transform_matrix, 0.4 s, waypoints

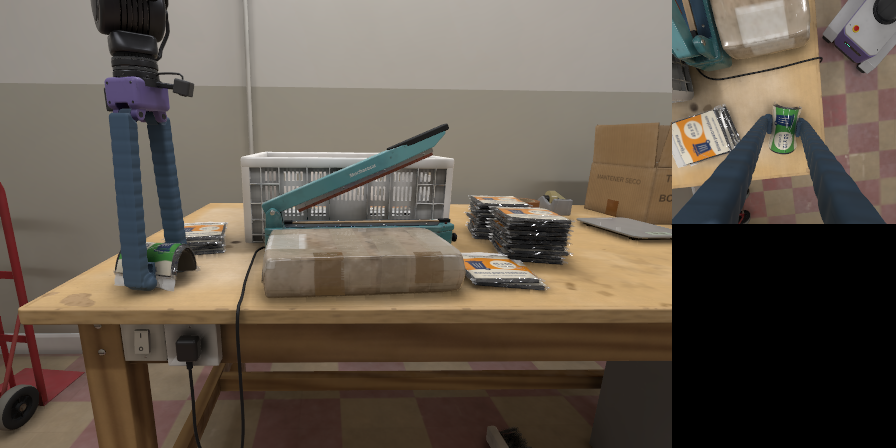R 955 -122 775, -1 0 -100, -53 85 0, 61. Camera 323 93 997, 67 -71 -23, -72 -69 1
matrix: -0.849 -0.528 -0.007 0.955 -0.528 0.849 -0.003 -0.122 0.007 0.001 -1.000 0.775; gripper: 0.061

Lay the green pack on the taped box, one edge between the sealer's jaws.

matrix: -0.873 -0.487 -0.007 0.952 -0.487 0.873 -0.004 -0.126 0.008 0.000 -1.000 0.824; gripper: 0.060
